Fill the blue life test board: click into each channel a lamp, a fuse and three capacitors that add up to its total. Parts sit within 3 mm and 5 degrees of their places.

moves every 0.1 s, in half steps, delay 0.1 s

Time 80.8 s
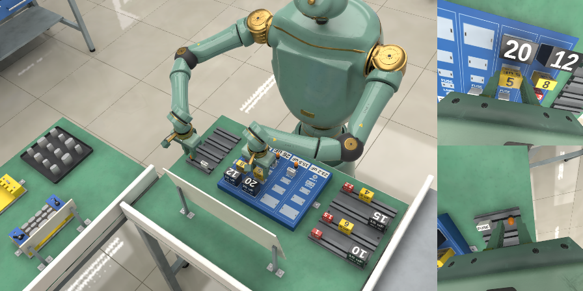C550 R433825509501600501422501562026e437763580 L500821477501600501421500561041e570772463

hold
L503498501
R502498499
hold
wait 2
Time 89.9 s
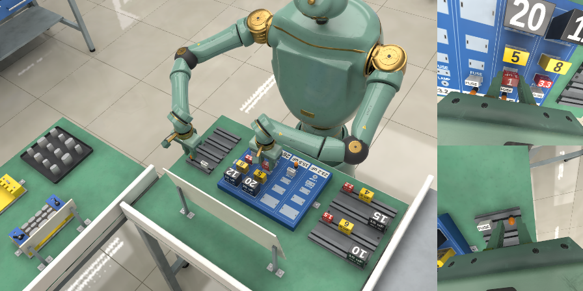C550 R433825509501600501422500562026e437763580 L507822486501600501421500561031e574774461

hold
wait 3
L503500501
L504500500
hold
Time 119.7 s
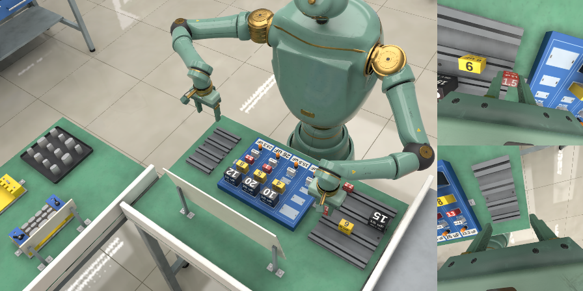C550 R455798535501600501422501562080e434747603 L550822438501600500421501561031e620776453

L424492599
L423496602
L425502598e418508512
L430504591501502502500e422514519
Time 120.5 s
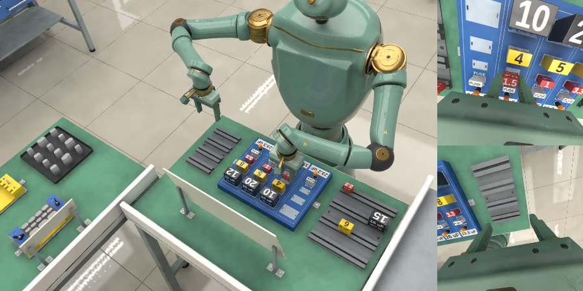C550 R455798535501600501422501562080e434747603 L523822473502600500421501561031e592778455

hold
hold
L503502501
L502506499
L502508499
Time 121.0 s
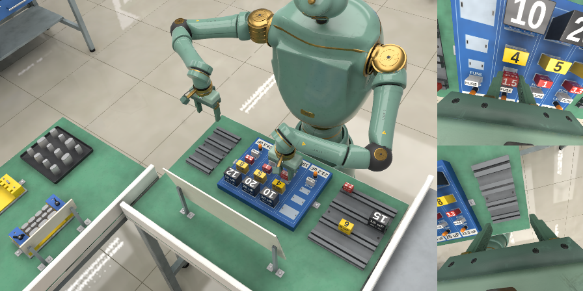C550 R455798535501600501422501562080e434747603 L523822474501600501421501561031e591778456

L502508499500502500500
L502510499
L500510500
L502510499
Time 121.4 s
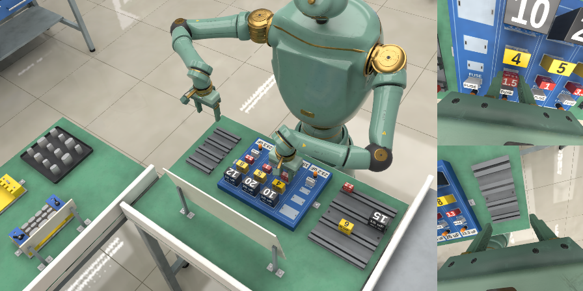C550 R455798535501600501422501562080e434747603 L523824474501600501422500562031e592780456

L502512499
L502514499
L502516499
L502518499
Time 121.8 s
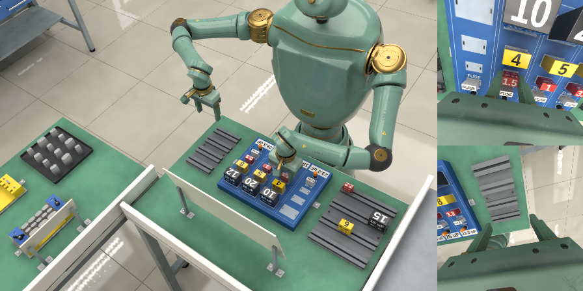C550 R455798535501600501422501562080e434747603 L523826474501600501422500562031e592780457

L502520499
L502518499
hold
hold
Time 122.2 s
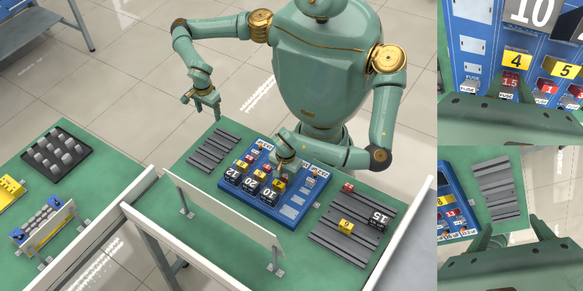C550 R455798535501600501422501562080e434747603 L523827474501600501422501562031e592781457

hold
L502508499
L503502501500500500511
hold
hold
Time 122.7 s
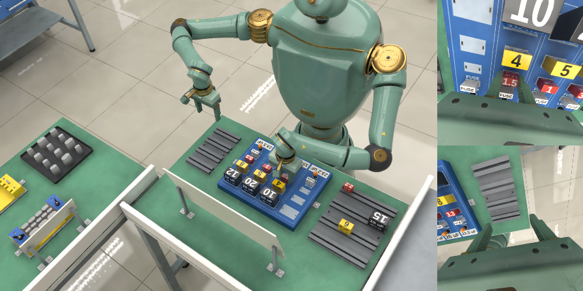C550 R455798535502600501422501562080e434747603 L523827474501600501422501562041e592781457

hold
L500494500
L500480500
L502458499e496478488
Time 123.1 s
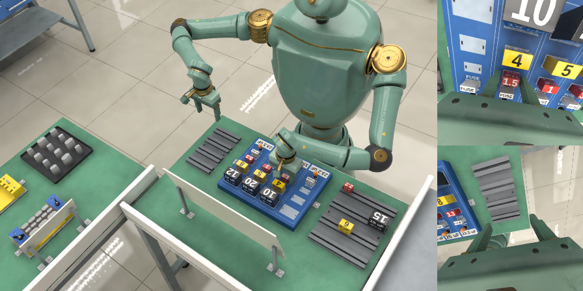C550 R455798535501600501422501562080e434747603 L523827474501600501422501562042e592781457

L509430495
L519414488
L542436473
L565470456e567478478
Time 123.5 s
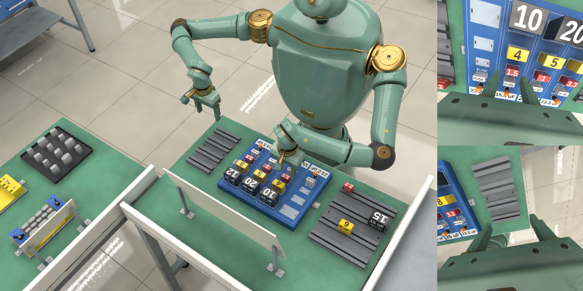C550 R455798535502600501422501562080e434747603 L525814472501600500422500562042e593772453

L588496440e595502488
L604510431502500499526e614508497
L611514428e620506504
L612514425e616502514
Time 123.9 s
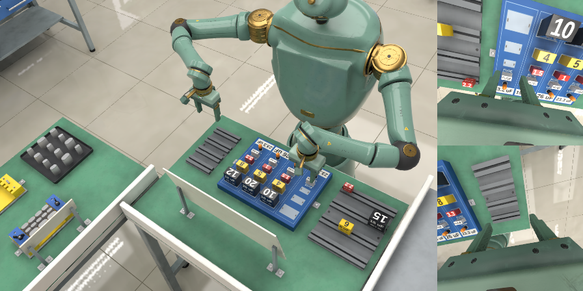C550 R455798535502600501422501562080e434747603 L542811461500600501422500562047e612770450

L610514426e611498521
L610516426e603492527
L610516426e596486531
L610514426e587482531
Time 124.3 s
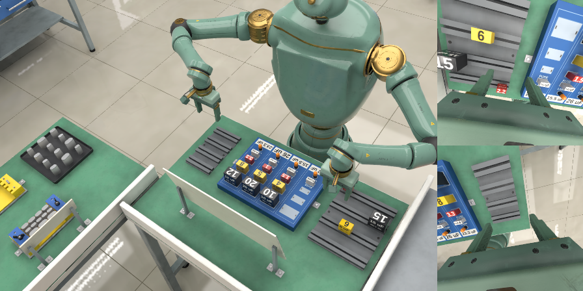C550 R455798535502600500422501562080e434747603 L565814445500600502422499562068e636770454

L607514428
L599514434
L575512449
L548510470
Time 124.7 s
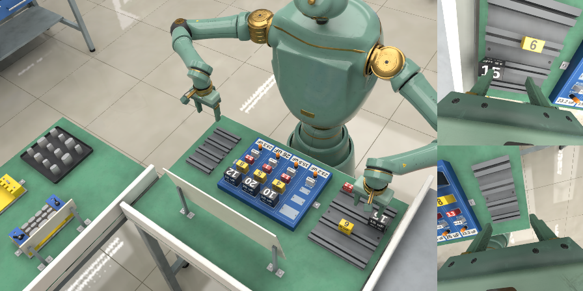C550 R455798535502600501422501562080e434747603 L587817430500600502422499562068e652766460

L522506486499500498500
hold
L500500500
hold
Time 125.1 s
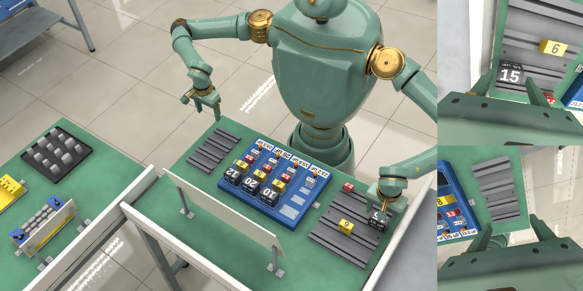C550 R455798535501600501422501562080e434747603 L594819426501600502422500562068e655764462

L501502502
L501508502
L502516504
L502526504
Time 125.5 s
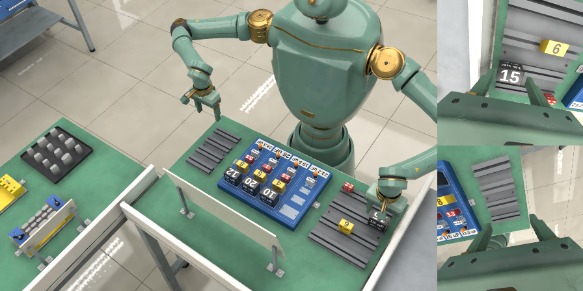C550 R455798535501600501422501562080e434747603 L594820426501600502422500562068e655764462

L503532501
L500526500
L500516500498498501460
L501506502498498501460
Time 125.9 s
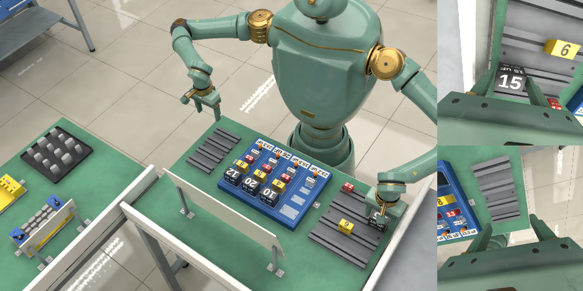C550 R455798535501600501422501562080e434747603 L594826426501600502421500562068e655767463

L501500502500500500460
L500500500500500500490
L500496500500500500490
L501482502500500500490
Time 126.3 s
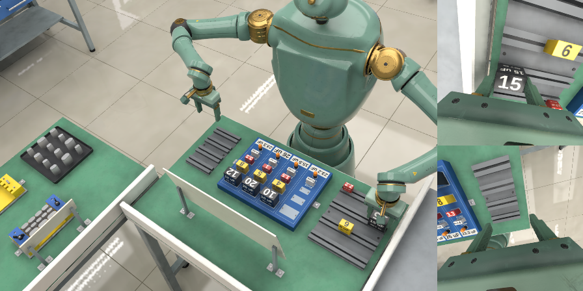C550 R455798535501600501422501562080e434747603 L594826426501600501421500561056e655767463

L496464502
L480442506
L455428510
L423440516
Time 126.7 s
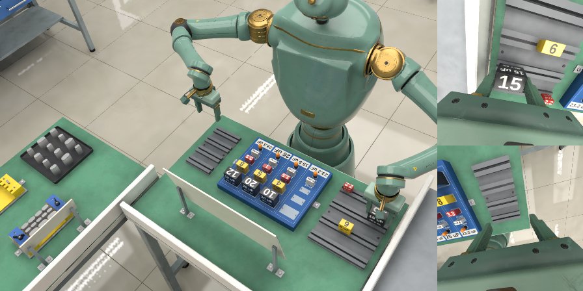C550 R455798535501600501422501562080e434747603 L591817427501600501421500561056e655765462

L394464522
L380484525
L376494527e392524467
L374498528e388522476
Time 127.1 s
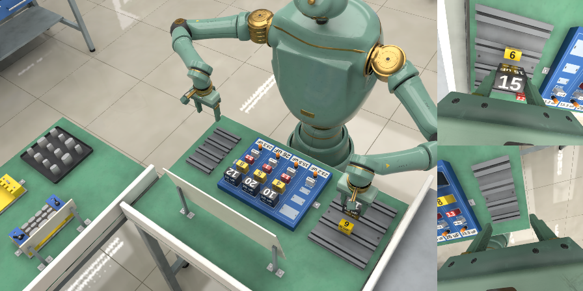C550 R455798535501600501422501562080e434747603 L569811431502600501421501561056e639767454

L379500528e387514483
L376500527e386508490
L378504526e384508498
L382512526e389510509
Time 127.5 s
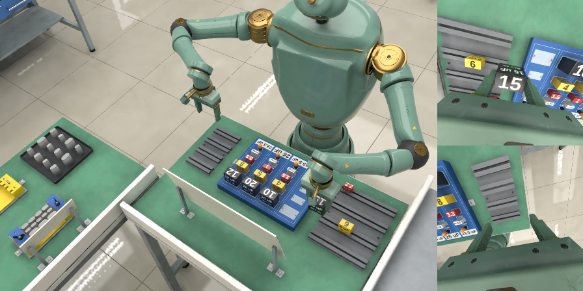C550 R455798535501600501422501562080e434747603 L542811437502600501421501562056e614770449

L395520524e401514518
L428526518e432518520
L462528509
L488518502
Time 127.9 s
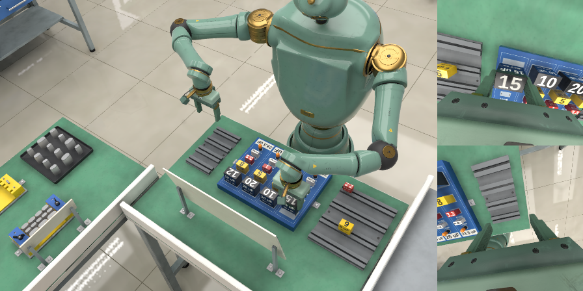C550 R455798535501600501422501562080e434747603 L523816441502600501421501562056e593772452

hold
hold
hold
L503502501
L503506501
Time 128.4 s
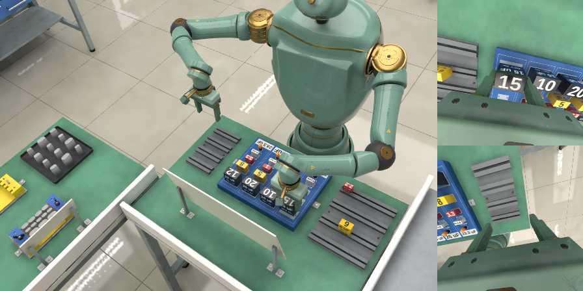C550 R455798535501600501422501562080e434747603 L523817441501600501421501562056e592774453

L503508501
L501508502
L501510502
L500510500
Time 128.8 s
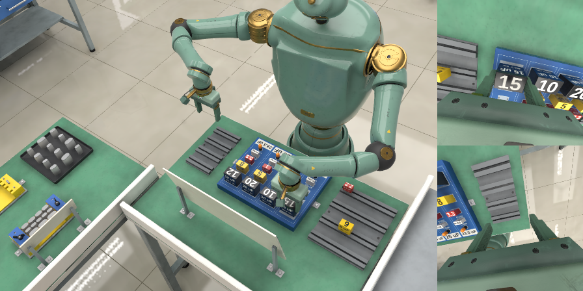C550 R455798535501600501422501562080e434747603 L523819441501600501421501562056e592775454

L500510500
L503510501
L503512501
L502514499
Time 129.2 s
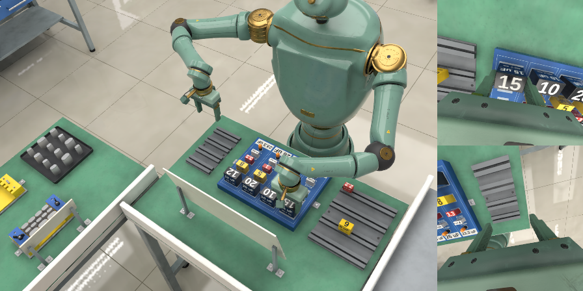C550 R455798535501600501422501562080e434747603 L523821441501600501421500562056e592776454

L502518499
L502520499
L503518501
L503514501
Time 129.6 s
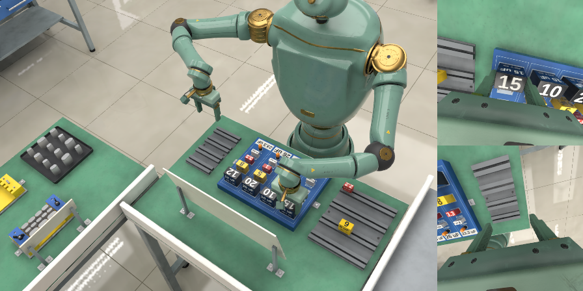C550 R455798535501600501422501562080e434747603 L523822441501600501421500562056e592777455

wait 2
L503508501
L503504501499500498511
L503502501
L500498500500500500500
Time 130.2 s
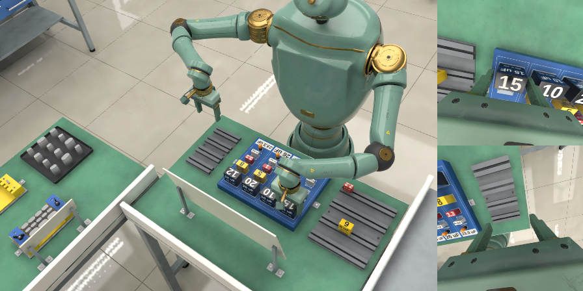C550 R455798535502600501422501562080e434747603 L523823441502600500421501562067e592777455

hold
L501496502
L501482502
L502462499
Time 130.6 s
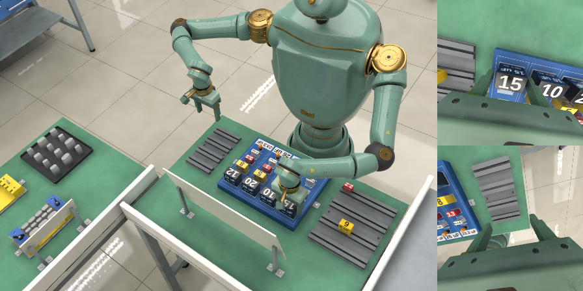C550 R455798535501600501422501562080e434747603 L523822441502600501421501562067e592776455

L505436497
L516422496
L536438488e530466480
L559472478502500499485e552490486
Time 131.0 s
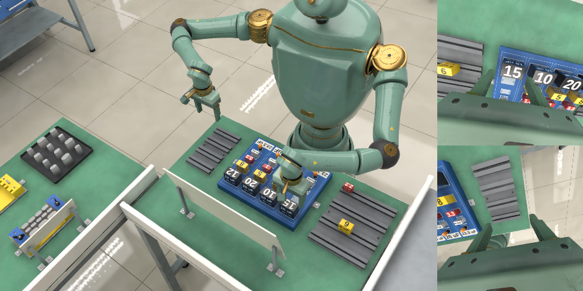C550 R455798535502600501422501562080e434747603 L525809440501600500421501562067e594769451

L584506467e575508492
L603526459e594518498
L613534456e600522506
L613536456e598520514
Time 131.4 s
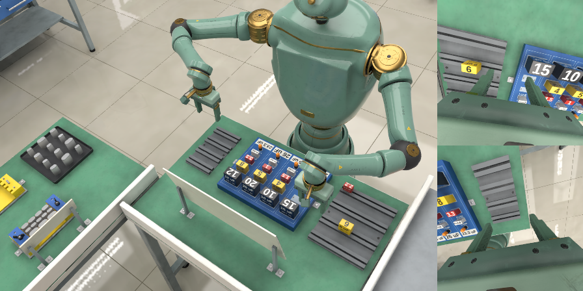C550 R455798535502600501422501562080e434747603 L543811433501600501421500562067e609769449

L607536459e589516519
L596538463
L569536472
L542528485
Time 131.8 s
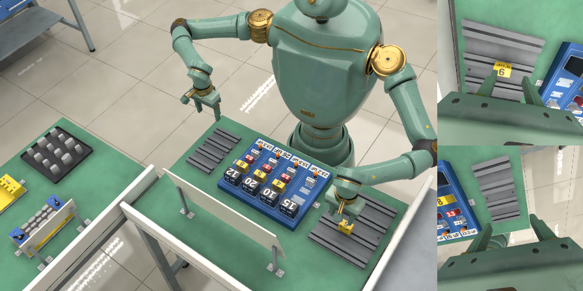C550 R455798535502600501422501562080e434747603 L565819424501600501421500562052e628773453

L515514494
L504504500
hold
hold
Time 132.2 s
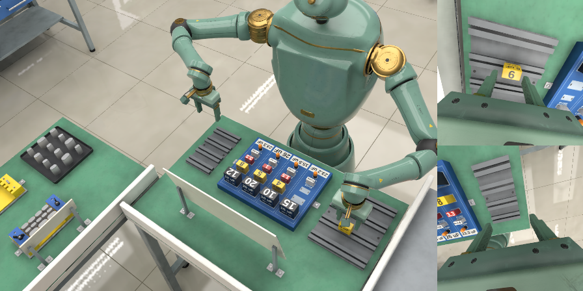C550 R455798535501600501422501562080e434747603 L568822423502600501421500562052e632775454

L498508501
L496516500
L496526500
L498530501
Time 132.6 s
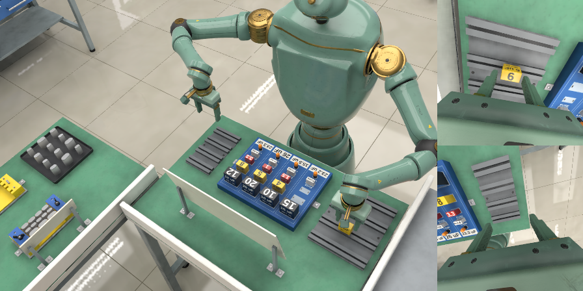C550 R455798535501600501422501562080e434747603 L568824423502600501421500562052e631775455

L500526500498500501500
L500516500498500501460
L500506500500500500460
L500500500500500500460
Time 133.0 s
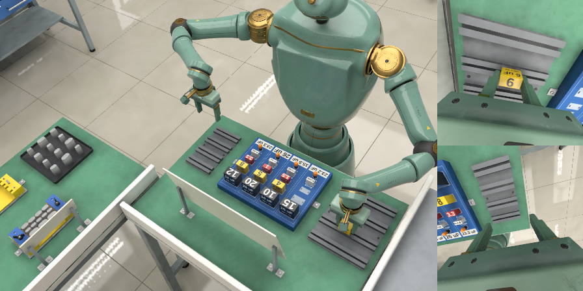C550 R455798535501600501422501562080e434747603 L568829423501600501421501562041e631778456

L501500502500500500490
L501496502500500500490
L499482503500500500490
L490466507
L462460531
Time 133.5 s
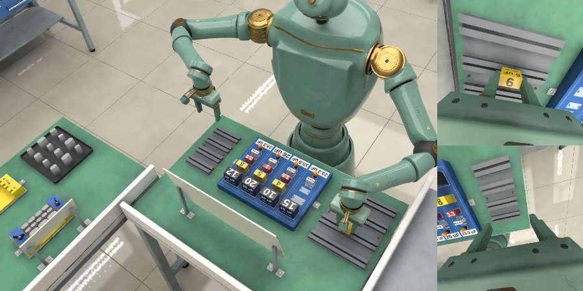C550 R455798535501600501422501562080e434747603 L567828423502600501421501562041e631777456

L431464557
L407474576e434502487
L396484586e418508491
L395492587e410506496
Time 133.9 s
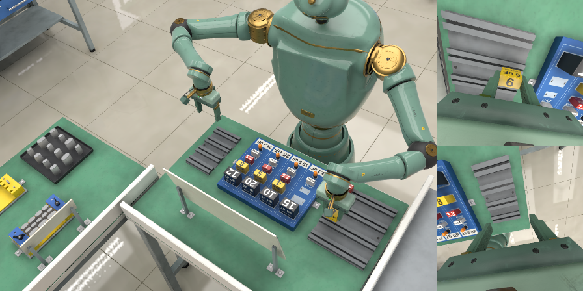C550 R455798535501600501422501563080e434747603 L555821434502600501421501562041e622775453

L403494581e411504499
L424500563e430506505
L452506541
L478504518
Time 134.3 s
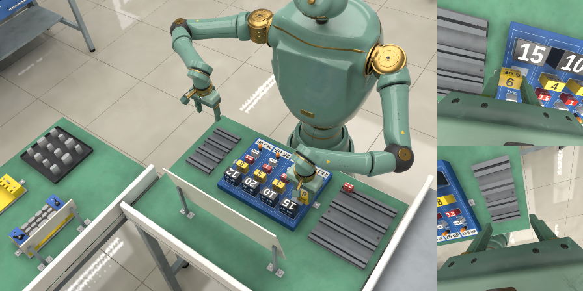C550 R455798535501600501422501562080e434747603 L534820450502600501421502562041e605777452

hold
hold
hold
L501502502
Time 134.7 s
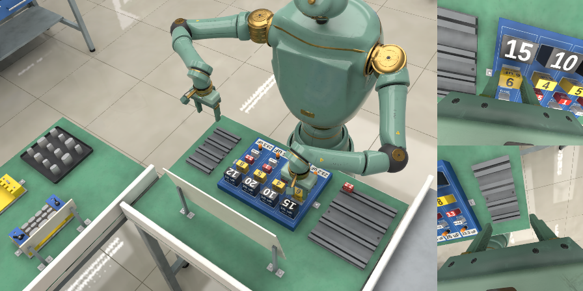C550 R455798535501600501422501562080e434747603 L532820452502600501421501562041e602777453

L499504503
L499508503
L501510502
L501510502
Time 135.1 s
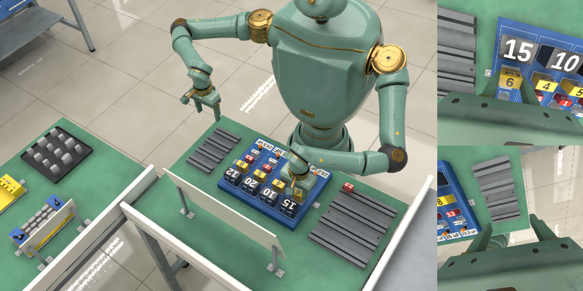C550 R455798535501600501422501562080e434747603 L531822452502600501421501562041e602778453

L501508502
L501510502
L500512500
L500514500
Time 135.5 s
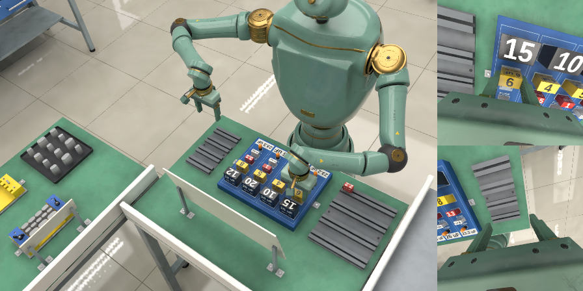C550 R455798535501600501422501562080e434747603 L532823453502600500421501562041e602779454

L500514500
L500518500
L500520500
L500518500
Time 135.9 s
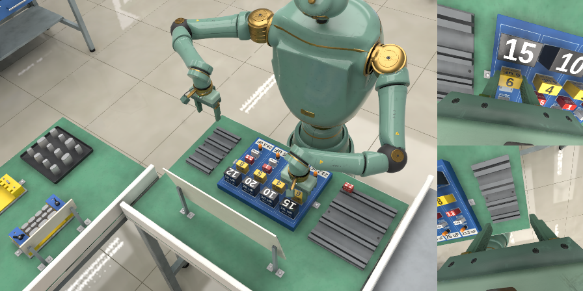C550 R455798535501600501422501562080e434747603 L532825453502600501421501562041e602780454

hold
hold
hold
L500508500
L501502502500500500511
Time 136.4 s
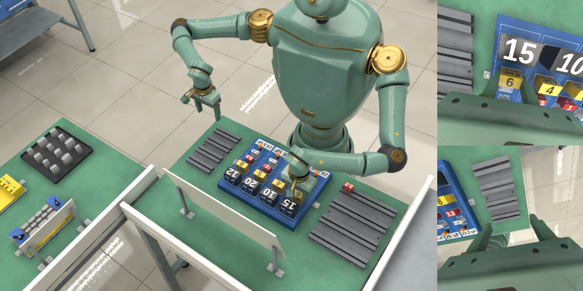C550 R455798535501600500422501562080e434747603 L532825453502600501421501562041e602780455

hold
R500498500
hold
L500494500
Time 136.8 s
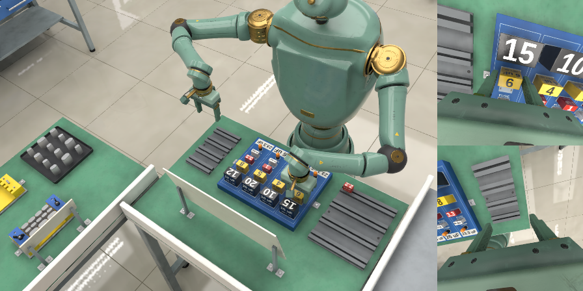C550 R455798535501600501422501563080e434747603 L532825453502600501421501562052e602780454

L500480500
L503460501
L516444505
L536440508e530464480
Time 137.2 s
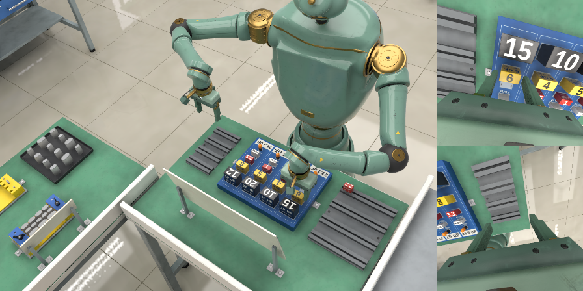C550 R455798535501600501422501562080e434747603 L532820453502600501421501562052e602777453

L568466514e562482490
L597500521500500500491
L616522527
L623530528
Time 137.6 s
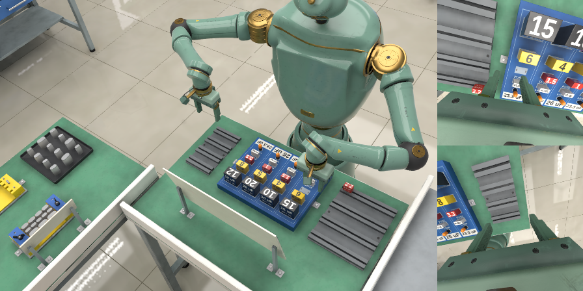C550 R455798535502600501422501562080e434747603 L548815456501600500421501562043e615773451

L622534526
L615536525
L587532520e588496537
L554524512
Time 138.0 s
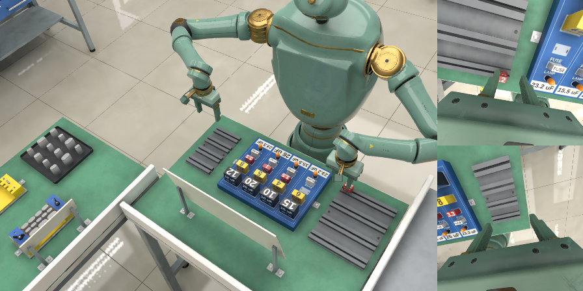C550 R455798535502600501422501562080e434747603 L572822462501600500421500562043e641773457

L523514506
hold
L503502501
hold
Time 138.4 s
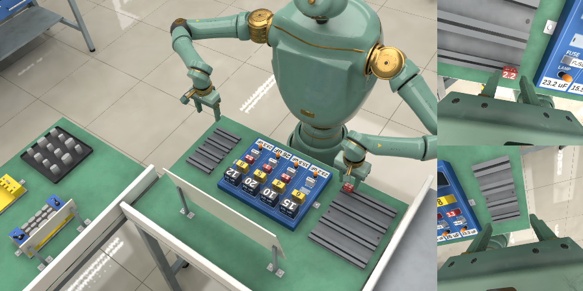C550 R455798535502600501422501563080e434747603 L576824463501600501421500562043e648772461

hold
L502506499500498500500
L504514498502498499500
L502524499
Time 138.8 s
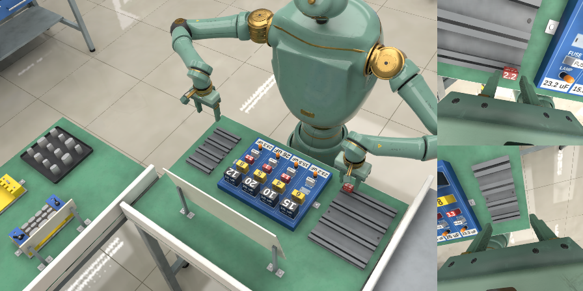C550 R455798535501600501422501562080e434747603 L577826463501600501421500561043e648772461

L500528500
L500522500
L500512500500500500460
L501506502500500500460
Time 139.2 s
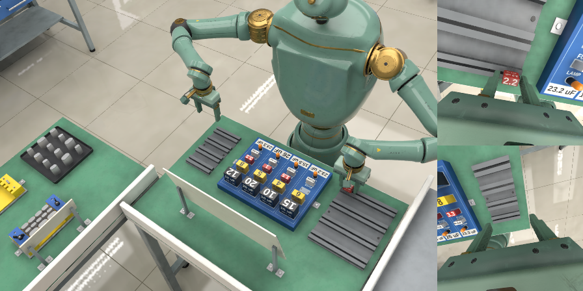C550 R455798535501600501422501562080e434747603 L577830462502600502421500561043e648775462

L501502502500500500469
hold
L500498500
L500484500
L494466501
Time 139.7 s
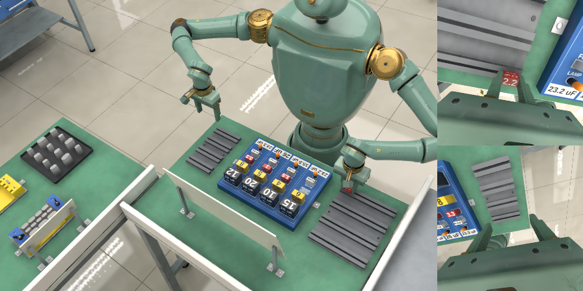C550 R455798535501600501422501562080e434747603 L577831462502600502421500561031e648775462

L469448501
L435438501
L406442498500500500500
L388454498
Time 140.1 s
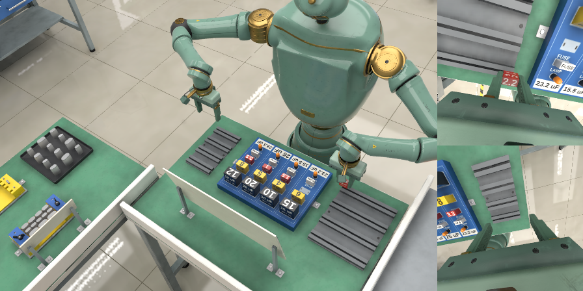C550 R455798535501600501422501562080e434747603 L570821462502600502421500561031e641773457

L386466499e379500471
L393476498e388502485
L416504499
L441532500
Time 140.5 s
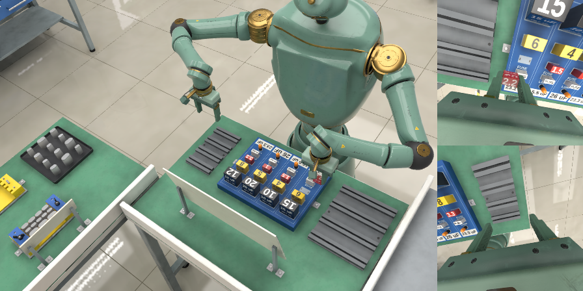C550 R455798535501600501422501562080e434747603 L547813462502600502421501561031e616772450

L470544500
L491542500
L500526500
hold
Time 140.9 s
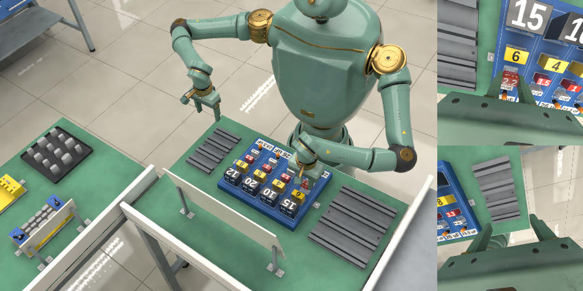C550 R455798535501600501422501562080e434747603 L539821461502600501421501561031e609778453

hold
hold
L501502502
L501506502500502500500
L500508500
